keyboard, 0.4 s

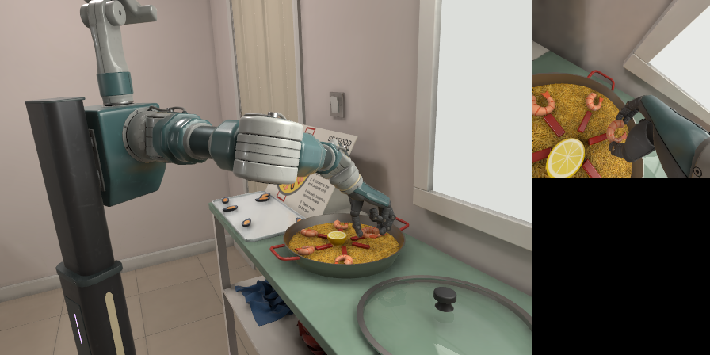R 229 397 867, 0 100 0, 98 0 19, 39, tips 14 19 125, 23 73 126, 6 74 125, -10 41 60, -22 40 55. Base. Camera 475, -2 27 96, 100 7 0

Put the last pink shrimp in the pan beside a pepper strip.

> d14 f6 s18 e3 x15
